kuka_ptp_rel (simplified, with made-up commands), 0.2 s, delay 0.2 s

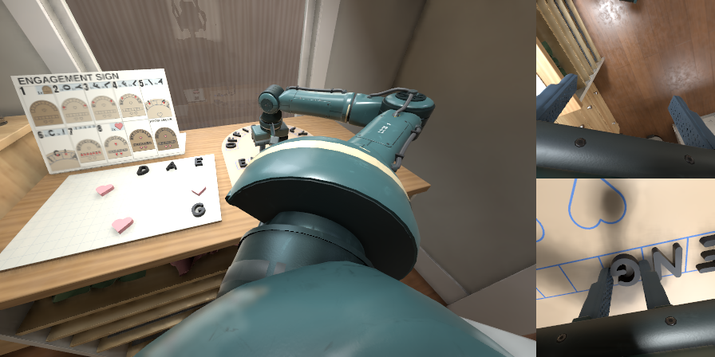R joints 82 121 -84 112 86 -81 45, 226 -602 841, 10 -15 -98, 79 61 -1, 32. L joints 154 33 -120 91 -40 101 -131, 378 176 1136, 0 0 -100, 0 100 0, 110. Torso joints 257. Base. Head -72 40. Camera 56 -81 1195, 24 -73 -64, -95 -31 0

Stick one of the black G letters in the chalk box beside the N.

R: GRIP(47.4)
